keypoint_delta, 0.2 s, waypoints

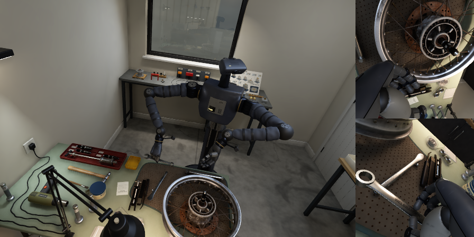R -35 1079 1072, 0 100 0, -16 0 -99, 6, tips 18 32 106, 18 61 109, 6 45 63, -10 43 55, -22 42 51. L 244 837 841, -83 20 -51, -19 -98 -7, 32, tips 15 -23 124, 21 -71 126, 4 -70 125, -13 -70 122, -27 -72 109. Base. Camera 1157, 6 54 84, 99 -11 0

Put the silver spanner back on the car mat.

R499530500500500495502500506t499507497i502488492m500500500r500499500l501500500 L500500500501504500499495499t500500500i500500500m500499500r500500500l500500500 B500500500
